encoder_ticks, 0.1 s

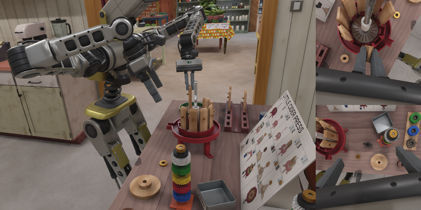R joints 144 72 -122 113 -72 78 10, 426 -296 1126, 37 20 -91, 48 -87 0, 110. L joints 120 37 -114 124 -83 51 24, 383 40 1013, 21 -36 -91, -87 -49 0, 11. Torso joints 409. Base. Camera 802 -896 1394, -49 77 -41, 86 51 -6
3688,2870,665,3338,1223,2938,2164,110,3411,2464,755,3457,1103,2623,2325,11,409,0,0,2048

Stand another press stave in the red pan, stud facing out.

3688,2871,665,3338,1224,2939,2163,110,3412,2326,776,3417,1077,2604,2466,8,409,0,0,2048
